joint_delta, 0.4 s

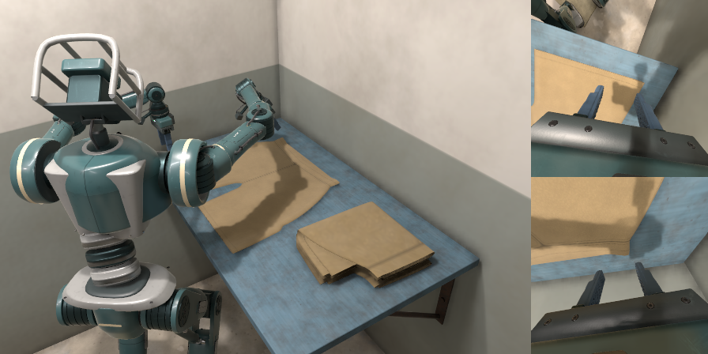R joints 90 30 -90 50 -120 83 -107, 676 -368 101, 28 -42 -86, 78 63 -5, 55. L joints 89 13 -82 77 89 -97 12, 504 20 105, -3 -3 -100, 78 63 -4, 55. Torso joints 304. Base. Camera -909 -541 917, 82 11 -56, 10 -99 -5

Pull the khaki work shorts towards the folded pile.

R476445496375498455466500 L479478492412482522414500 B500500500
